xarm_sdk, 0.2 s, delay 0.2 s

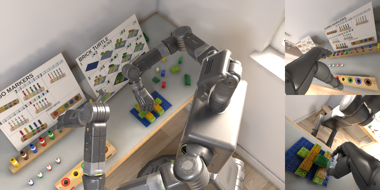R 281 -183 77, 0 4 -100, -88 48 2, 24, tips 16 20 124, 15 73 126, 6 43 74, -10 40 65, -22 39 58. L 470 136 336, 0 0 -100, -100 0 0, 96, tips 15 12 123, 21 -106 124, 4 -106 125, -13 -107 122, -28 -104 102. Base. Camera 92 596 1455, 14 -51 -85, -95 -32 4
right.set_servo_cartesian([280.7, -183.1, 76.8, 178.9, 2.0, -118.5])
right.set_gripper_position(208)
right.move_thumb(15.6, 19.8, 124.0)
right.move_index(15.3, 73.4, 125.6)
right.move_middle(6.3, 43.2, 73.7)
right.move_ring(-9.7, 40.5, 65.1)
right.move_little(-21.7, 39.5, 58.3)
left.set_servo_cartesian([470.5, 135.6, 335.6, 179.8, 0.0, -90.0])
left.set_gripper_position(850)
left.move_thumb(15.1, 12.0, 123.1)
left.move_index(21.1, -105.7, 124.2)
left.move_middle(4.0, -106.2, 125.3)
left.move_ring(-12.5, -106.9, 121.5)
left.move_little(-28.1, -104.4, 102.2)
base.move(0.0, 0.0, 0.0)

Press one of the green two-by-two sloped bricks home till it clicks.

right.set_servo_cartesian([280.8, -184.5, 73.6, 178.9, 2.0, -118.5])
right.set_gripper_position(26)
right.move_thumb(14.8, 32.1, 124.9)
right.move_index(16.3, 58.2, 125.8)
right.move_middle(6.3, 43.2, 73.4)
right.move_ring(-9.7, 40.6, 65.4)
right.move_little(-21.0, 39.0, 59.3)
left.set_servo_cartesian([470.4, 135.7, 335.7, 179.9, 0.0, -90.0])
base.move(-0.1, 0.0, 0.0)
